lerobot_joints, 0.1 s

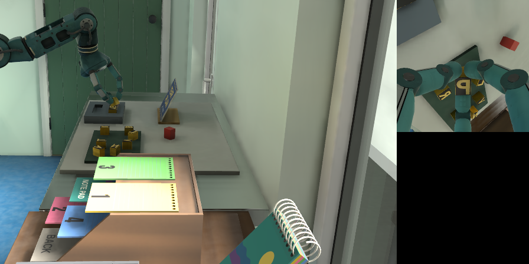R joints -33 8 109 14 -110 59, 438 209 108, 57 -2 -82, 75 -41 53, 19, tips 0 -11 152, 9 5 153, -28 16 152. Torso joints 845. Camera 1122 -1120 517, -28 90 -33, 95 31 5
{"j1.pos": -33.5, "j2.pos": 8.4, "j3.pos": 108.6, "j4.pos": 14.1, "j5.pos": -110.4, "j6.pos": 58.9, "grip.pos": 13, "thumb_x.pos": 0.0, "thumb_y.pos": -10.5, "thumb_z.pos": 151.8, "index_x.pos": 9.2, "index_y.pos": 5.3, "index_z.pos": 152.7, "middle_x.pos": -28.0, "middle_y.pos": 16.2, "middle_z.pos": 151.9, "t1.pos": 845.0}

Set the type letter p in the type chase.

{"j1.pos": -35.4, "j2.pos": 10.3, "j3.pos": 108.3, "j4.pos": 21.0, "j5.pos": -107.2, "j6.pos": 83.8, "grip.pos": 3, "thumb_x.pos": 0.0, "thumb_y.pos": -6.5, "thumb_z.pos": 149.8, "index_x.pos": 4.2, "index_y.pos": 2.6, "index_z.pos": 150.0, "middle_x.pos": -13.4, "middle_y.pos": 7.4, "middle_z.pos": 145.8, "t1.pos": 845.0}
